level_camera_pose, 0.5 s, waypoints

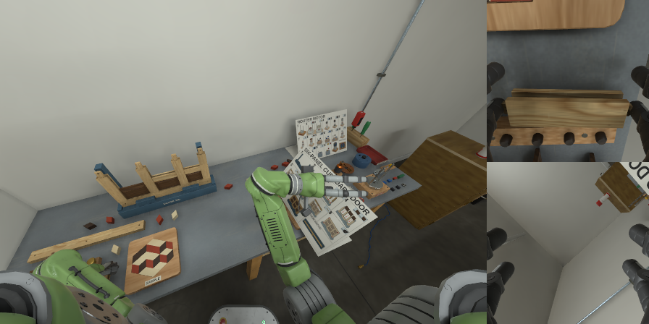R 299 401 306, 98 15 11, -19 73 66, 109, tips 18 -62 147, 18 63 147, -18 62 147, -18 -63 147. L -521 792 116, -3 100 -2, 30 -1 -95, 112, tips 18 64 146, 18 -64 146, -18 -68 145, -18 68 145. Base. Head 0 45. Camera 834, 0 71 71, 100 0 0
R575600327598515511481573566109t500500500i500500500m500500500r500500500 L370698279497600498530499405112t500500500i500500500m500500500r500500500 B500500500 E500500

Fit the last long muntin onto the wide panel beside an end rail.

R561610341586536535450549572076t500512500i500478499m500478499r500521499 L378683292465586463535476410112t500501500m500524504r500477504
